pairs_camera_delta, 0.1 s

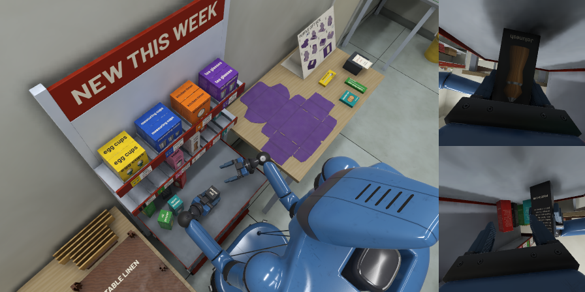R 28 150 1492, -90 38 20, 29 88 -38, 73. L -32 261 1458, 56 -36 74, -75 -60 27, 60. Base. Camera 2160, 7 -48 -87

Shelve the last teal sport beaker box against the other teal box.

R: position x=+0 y=+0 z=+0 | L: position x=+0 y=-2 z=-4 rotation rx=+0.1 ry=+0.0 rz=+0.0 grip=-3 | base forward=+0 left=+0 turn_left=+0.0
